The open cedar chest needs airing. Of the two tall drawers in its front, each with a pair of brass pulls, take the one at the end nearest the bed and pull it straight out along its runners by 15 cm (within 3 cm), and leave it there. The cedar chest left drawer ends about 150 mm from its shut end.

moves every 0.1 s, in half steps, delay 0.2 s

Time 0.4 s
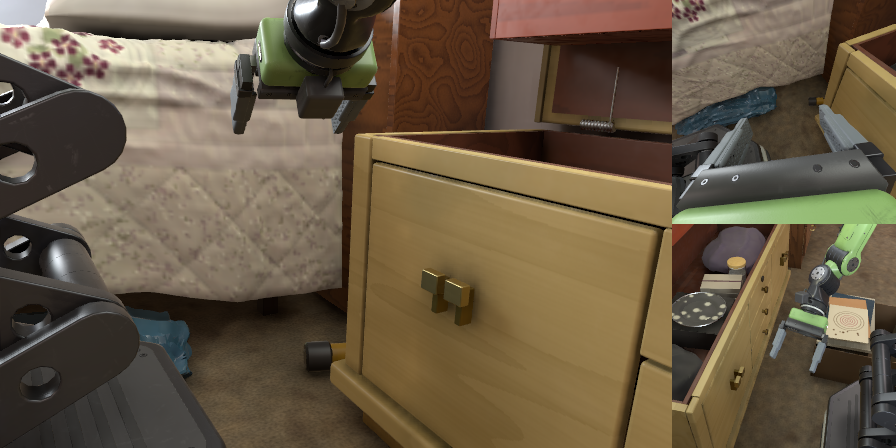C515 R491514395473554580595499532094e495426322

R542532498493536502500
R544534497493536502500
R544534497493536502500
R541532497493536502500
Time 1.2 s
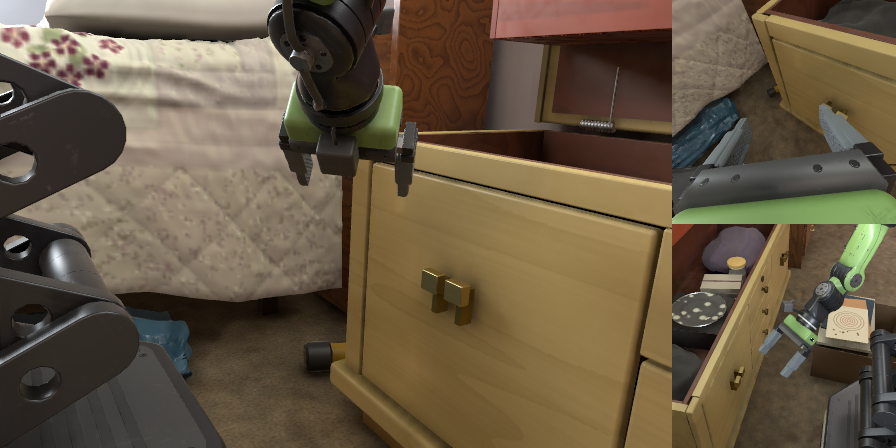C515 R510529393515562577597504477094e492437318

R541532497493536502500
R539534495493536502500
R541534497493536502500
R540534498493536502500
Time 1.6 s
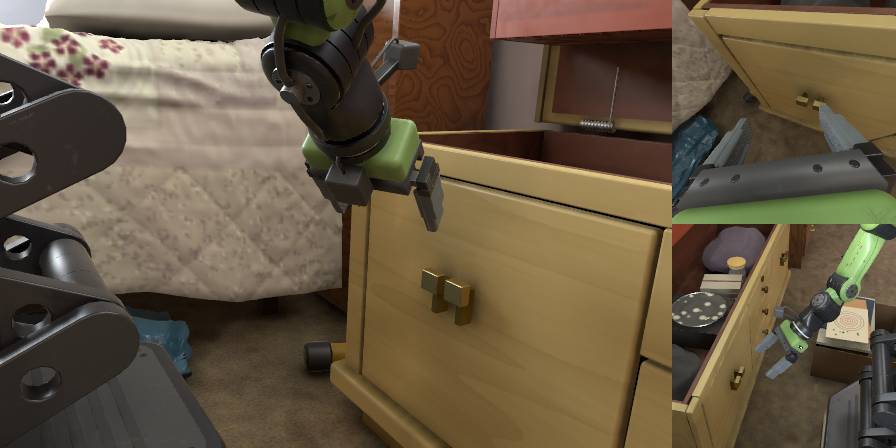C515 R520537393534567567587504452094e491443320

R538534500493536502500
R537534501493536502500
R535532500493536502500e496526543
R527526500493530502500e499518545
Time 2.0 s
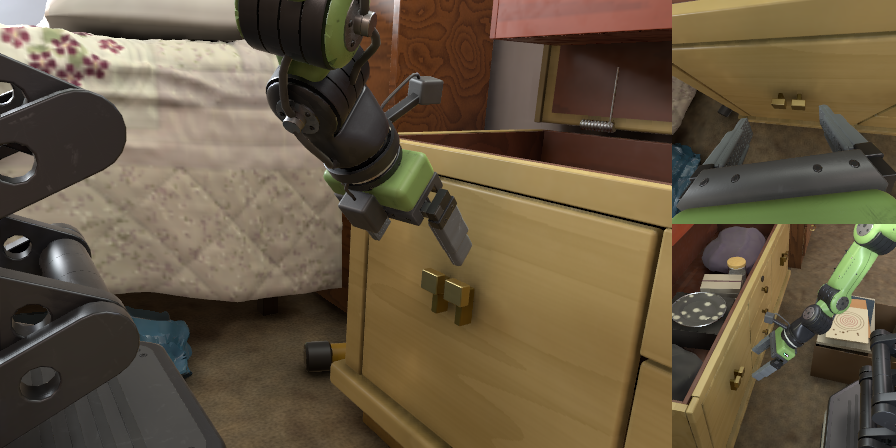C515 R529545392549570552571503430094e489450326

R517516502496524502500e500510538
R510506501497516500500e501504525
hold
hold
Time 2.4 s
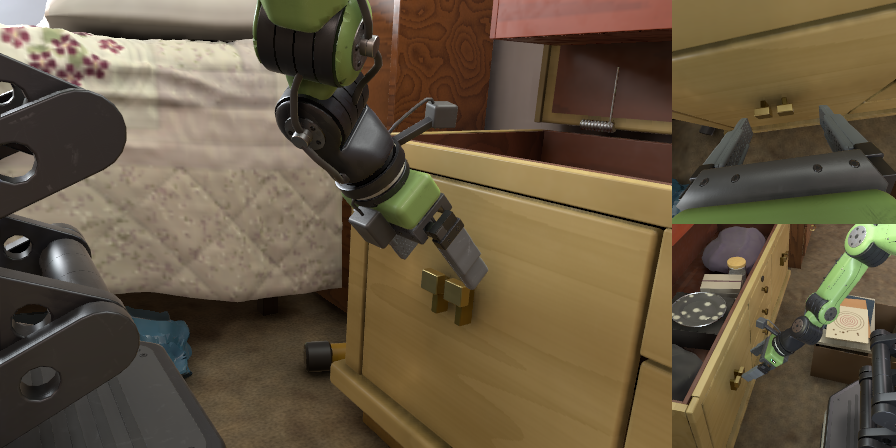C515 R534551393557573538555501416094e489455334

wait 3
R499496499
hold
hold
R499498501
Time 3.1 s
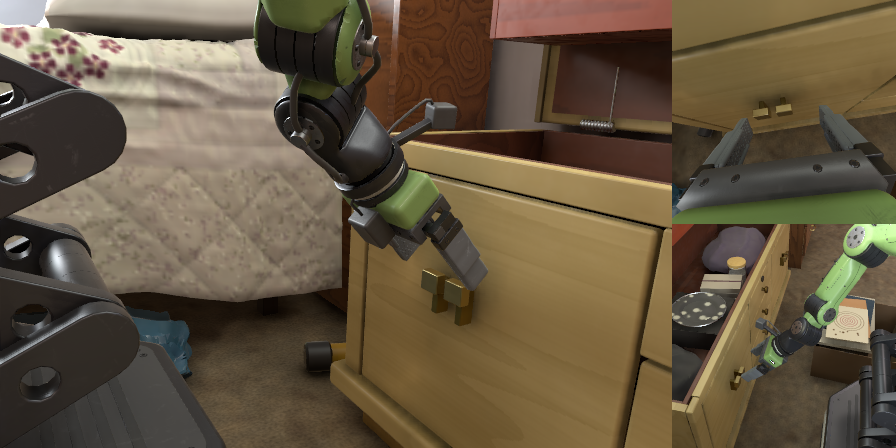C515 R534551392558573537554500416094e489455335

R500506508
R504516517e496512531
R508530527e493518556
R513538533e483528569
R514538529e477534563
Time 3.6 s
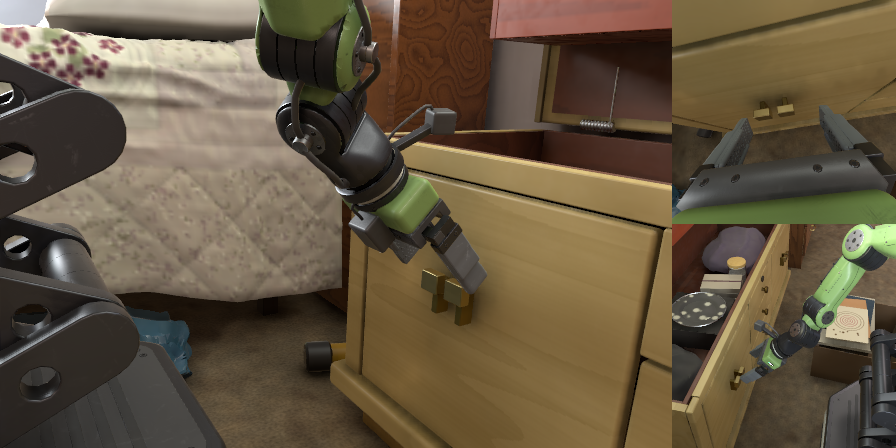C515 R535553394558573537554500416094e488456338

R515530522e479522567
R512520514e484510562
R509508508e488504546
R504502504e491500524
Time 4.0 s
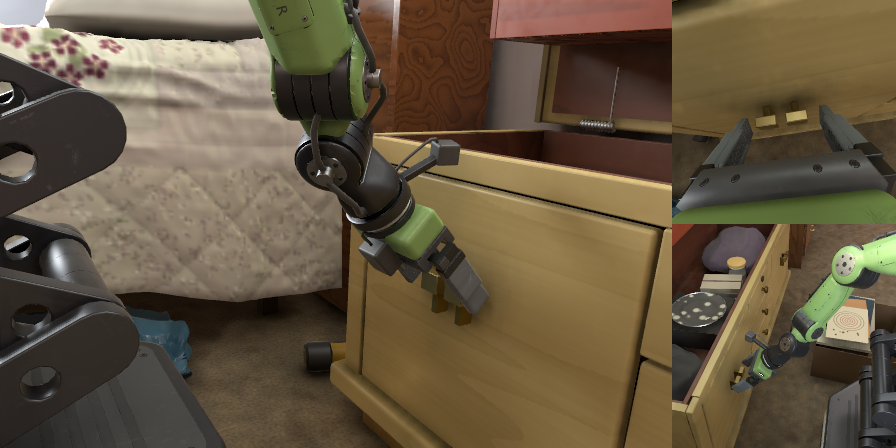C515 R538561400558573537554500416094e484462353

hold
hold
R500496497500500500462
hold
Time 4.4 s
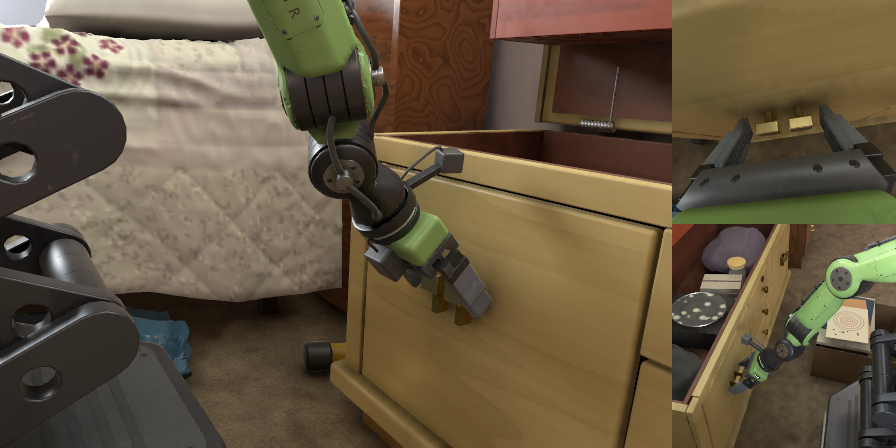C515 R539563402558573537554500416094e483463359

hold
hold
hold
hold
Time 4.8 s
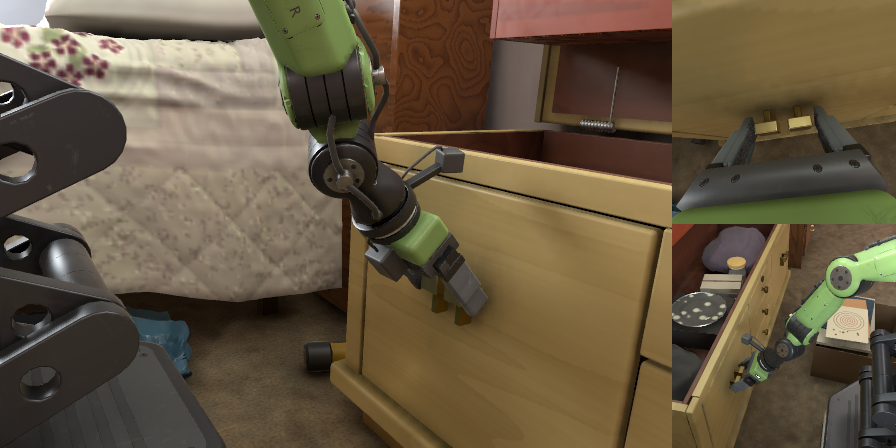C515 R539563402558573537554500416073e483462359

hold
R499498499e498498511
Re498494523
Re498494526
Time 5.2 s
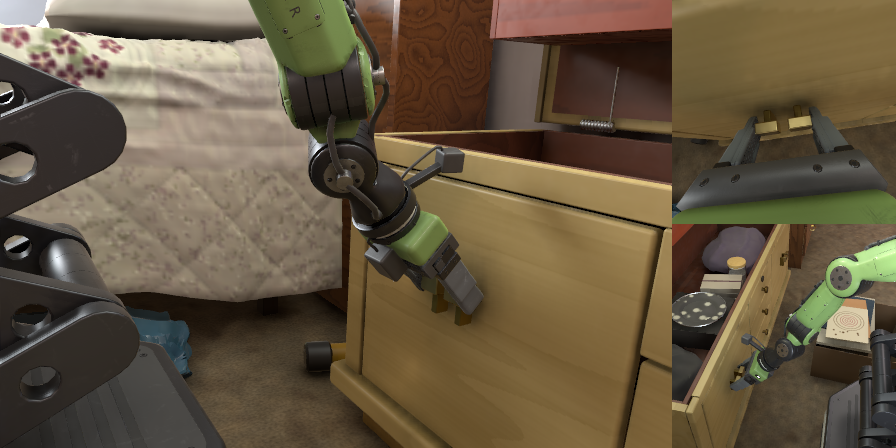C515 R539563402558573537554500416068e483462359

hold
R493498496e501494511
R484498491e506490503
R468498482
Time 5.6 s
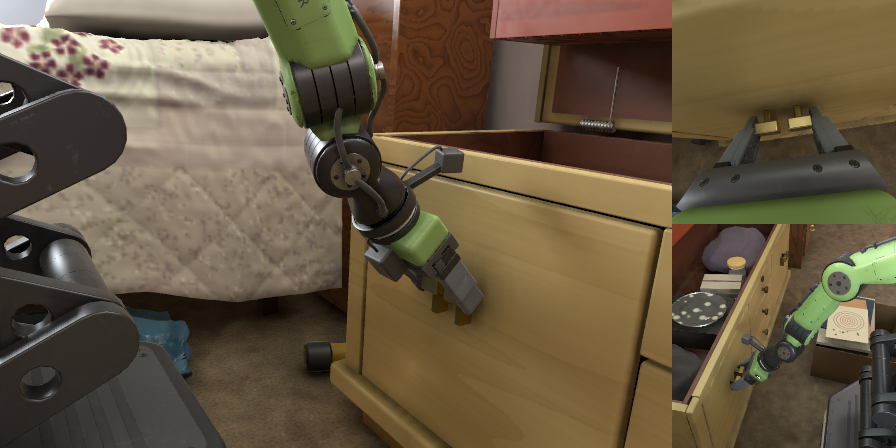C515 R539563402558573537554500416068e483461363

R450498468
R440498462
R433500458
R430500455
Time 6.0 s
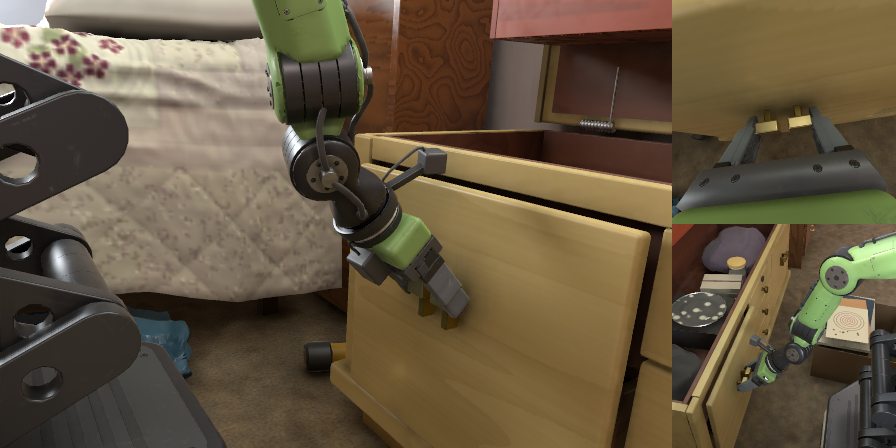C515 R533563398559572537553500415068e485459363

R430500455e505492491
R432502456e501498496
R432502456e500502494
R433502458e498506496
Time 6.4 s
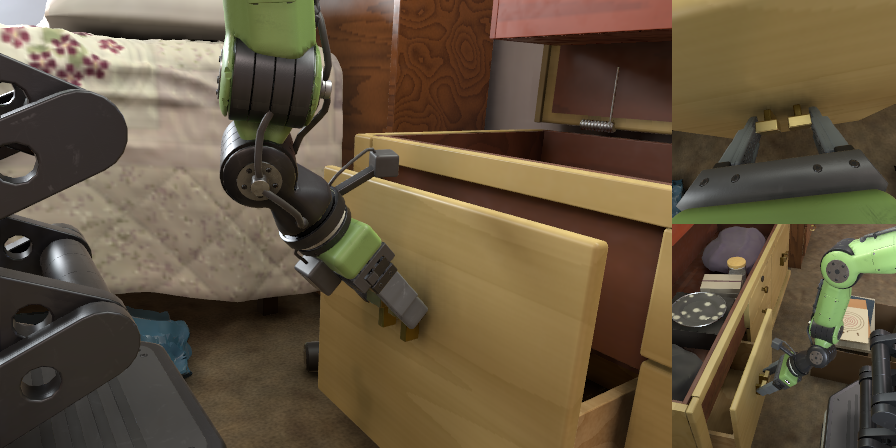C515 R520562390559572537553500415068e487456360

R439502463e496508499
R455502472e497508494
R468502479e499504489
R478502485
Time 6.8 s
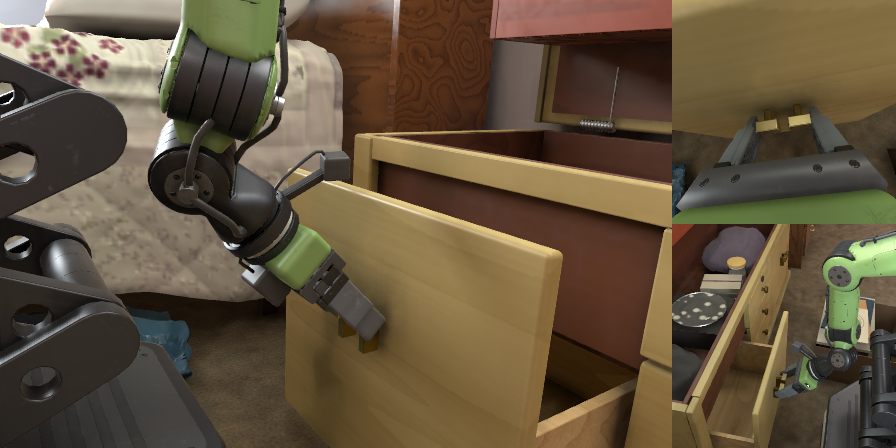C515 R509562383559572537554500416068e486458360

hold
hold
R488502492499500504514
hold
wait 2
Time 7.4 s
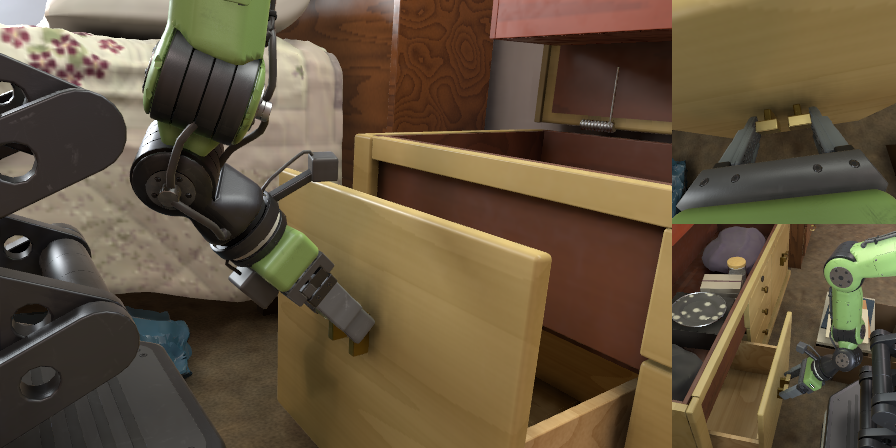C515 R507562382559572537553500415068e486458358

hold
hold
R499496501499500501512
R496486499
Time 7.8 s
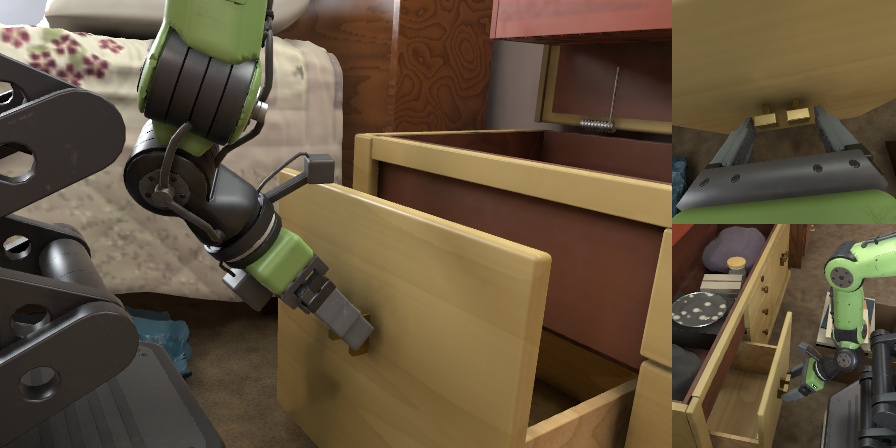C515 R506563380558573537553500416082e486458358

R493474496499500501500
R487450491496500504500
R480428487496500507500e525436523
R477416484496500507500e523430529
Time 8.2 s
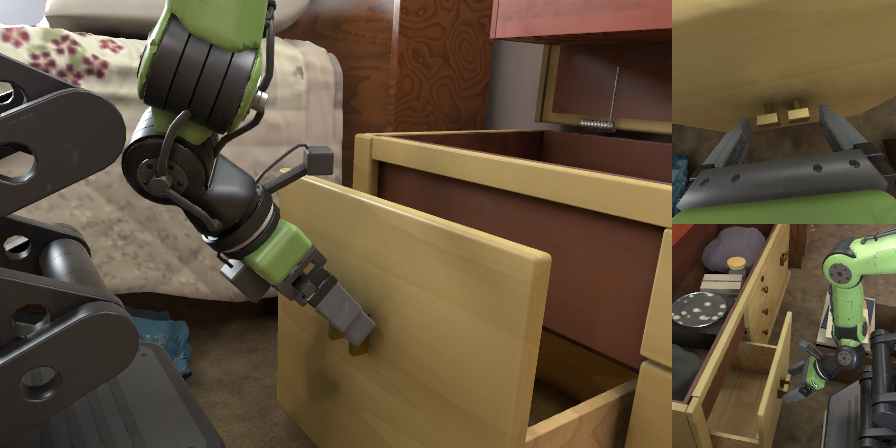C515 R505560380557574536553500415094e487456359

R472416483495500509500e517432529
R469416480495500509500
R471422481496500507500
R478440485497500506500
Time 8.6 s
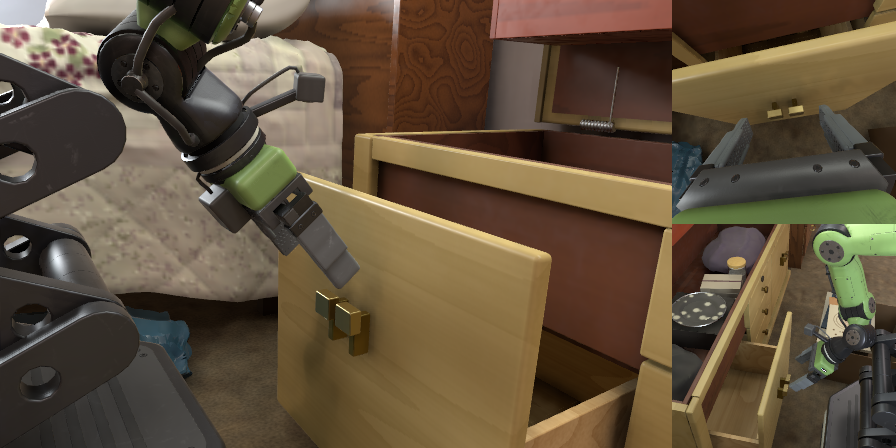C515 R500546377553578534553500415094e492441364

R485460489497500503500
R493480493
hold
hold
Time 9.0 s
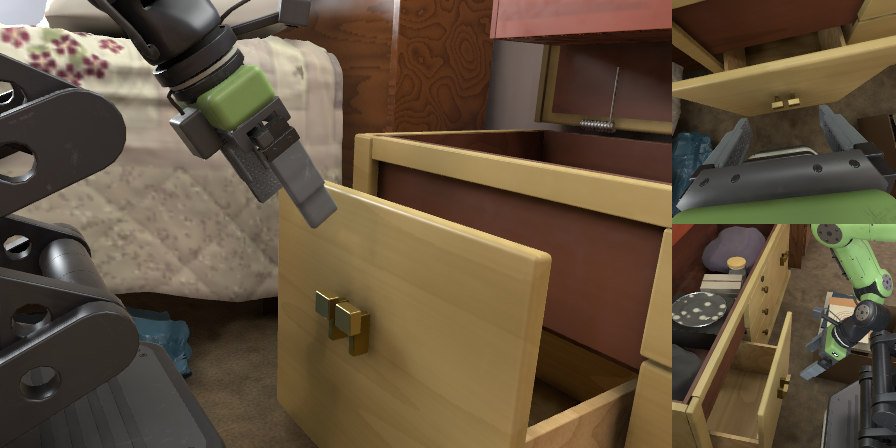C515 R494530374549582530553500415094e494433363

hold
hold
hold
hold
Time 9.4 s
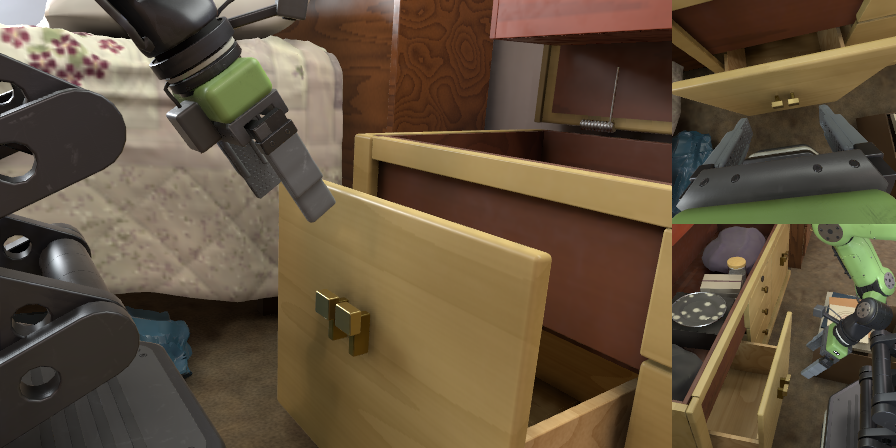C515 R494530373549582530553500415094e495433362

hold
hold
hold
hold
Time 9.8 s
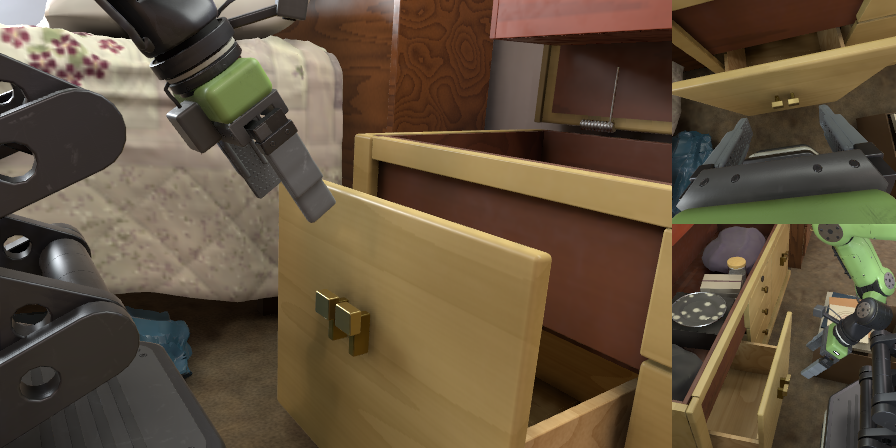C515 R494530373549582530553500415094e495433362

hold
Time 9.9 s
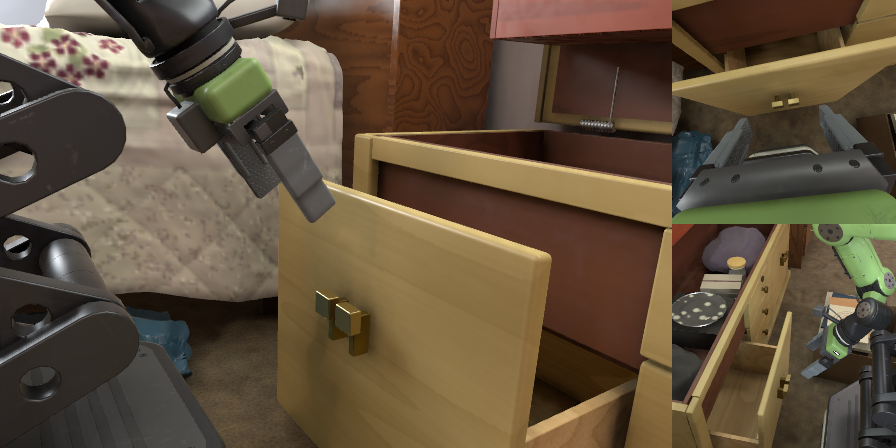C515 R494530373549582530553500415094e495433362

hold
hold
hold
hold
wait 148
done
